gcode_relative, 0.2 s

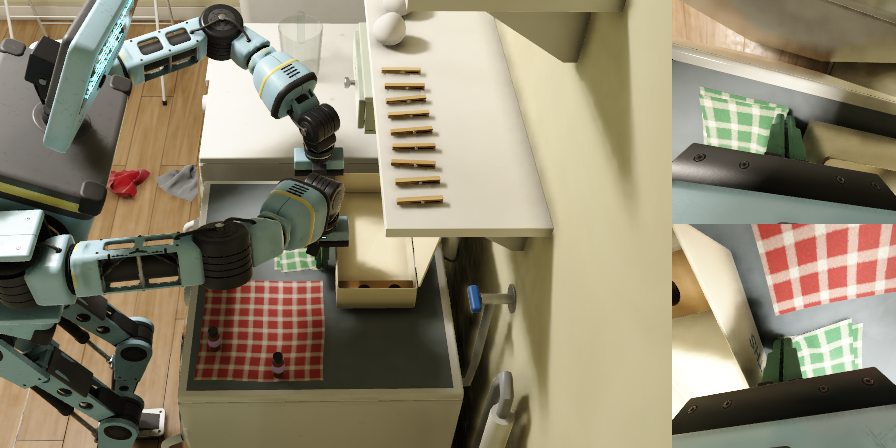R 563 16 16, 1 0 -100, -100 -2 -1, 2. L 559 233 15, 0 0 -100, 100 2 0, 2. Base. Camera 539 -1135 1359, 3 68 -73, 100 -3 2

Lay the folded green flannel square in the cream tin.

T1 G91 G1 X-3.4 Y0.2 Z15.6 A-0.1 B-0.9 C0.0 S0.0
T2 G91 G1 X-3.5 Y-0.5 Z15.8 A-0.1 B-0.9 C-0.1 S0.0
